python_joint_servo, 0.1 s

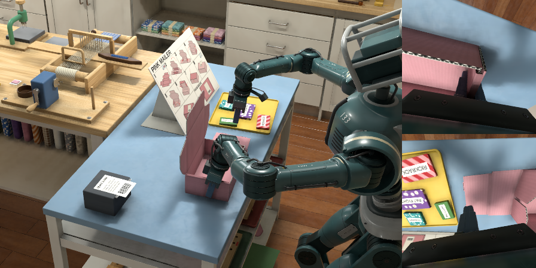R joints 82 48 -80 99 78 -93 42, 499 -237 87, 11 -5 -99, -13 99 -6, 0. L joints 94 34 -108 99 78 -68 68, 505 131 23, 23 -1 -97, 2 100 -1, 9. Torso joints 381. Base. Camera 195 1510 1199, 20 -81 -56, -97 -26 3
right.servo_j([1.430, 0.833, -1.392, 1.728, 1.369, -1.624, 0.739])
right.gripper.move(0.000)
left.servo_j([1.637, 0.590, -1.883, 1.732, 1.367, -1.191, 1.183])
left.gripper.move(0.009)
torso.move(0.381)
base.move(0.000, 0.000, 0.000)

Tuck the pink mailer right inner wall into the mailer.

right.servo_j([1.380, 0.866, -1.392, 1.701, 1.349, -1.587, 0.823])
left.servo_j([1.622, 0.589, -1.888, 1.724, 1.364, -1.174, 1.179])
left.gripper.move(0.007)
